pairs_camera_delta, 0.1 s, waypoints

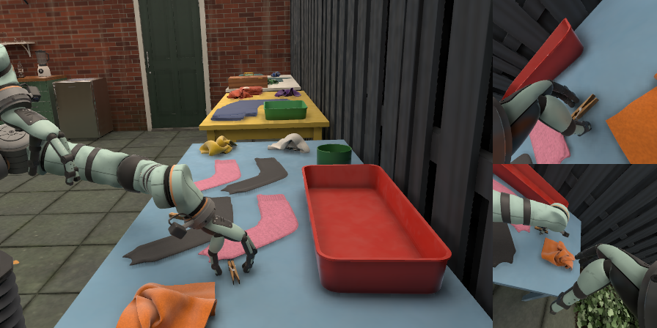R -326 16 663, 4 96 29, 90 9 -42, 81, tips 13 -10 103, 18 89 104, 3 90 105. L -27 203 767, 4 96 29, -98 9 -17, 40, tips 13 -13 104, 18 -66 105, 4 -66 105. Base. Camera 425, -4 -96 -29

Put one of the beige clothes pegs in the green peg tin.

R: position x=+0 y=+0 z=+0 rotation rx=+0.0 ry=+0.0 rz=-0.1 | L: position x=+0 y=+0 z=+0 rotation rx=+0.2 ry=+0.1 rz=+0.1 grip=-9 thumb thumb_x=+0 thumb_y=-5 thumb_z=+0 index index_x=+0 index_y=+5 index_z=+0 middle middle_x=+0 middle_y=+5 middle_z=+0
